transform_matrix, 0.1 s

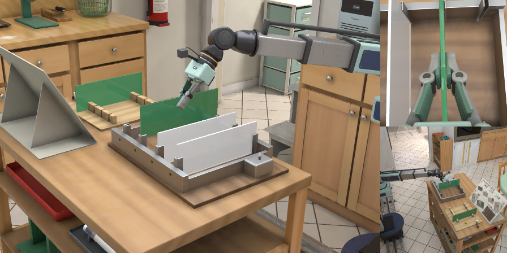R 843 -339 156, 65 -3 -76, -4 -100 0, 5. Base. Camera 1719 788 688, -58 -71 -39, -78 63 1
matrix: 0.756 -0.041 0.653 0.843 -0.031 -0.999 -0.027 -0.339 0.654 0.001 -0.757 0.156; gripper: 0.005
base: 0.000 0.000 0.000

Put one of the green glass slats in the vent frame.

matrix: 0.756 -0.041 0.653 0.841 -0.030 -0.999 -0.027 -0.339 0.654 0.001 -0.757 0.129; gripper: 0.000
